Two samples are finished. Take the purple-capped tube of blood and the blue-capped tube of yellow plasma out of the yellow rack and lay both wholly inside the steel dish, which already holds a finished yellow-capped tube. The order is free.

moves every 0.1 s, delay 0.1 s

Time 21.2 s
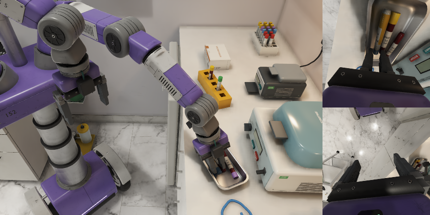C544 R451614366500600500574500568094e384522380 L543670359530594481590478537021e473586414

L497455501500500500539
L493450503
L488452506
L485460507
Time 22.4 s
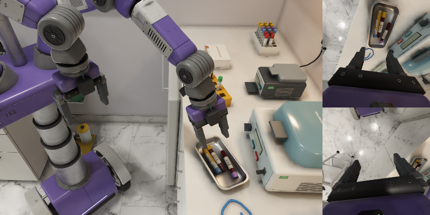C544 R450614367500600500574500568094e384522380 L537640362530593481590478537060e467555418

L500501500
hold
hold
hold
hold
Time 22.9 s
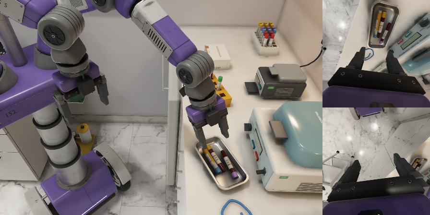C544 R451614367500600500574500568094e384522380 L537640362530593481590478537060e468555418

hold
hold
hold
hold
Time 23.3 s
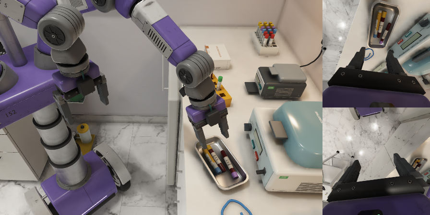C544 R451614366500600500574500568094e384522380 L537640362530593481590478537060e468555418

hold
hold
hold
hold
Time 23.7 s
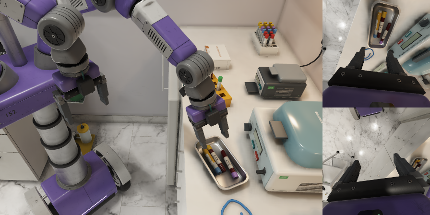C544 R451614367500600500574500568094e384522380 L537640362530593481590478537060e468555418

done
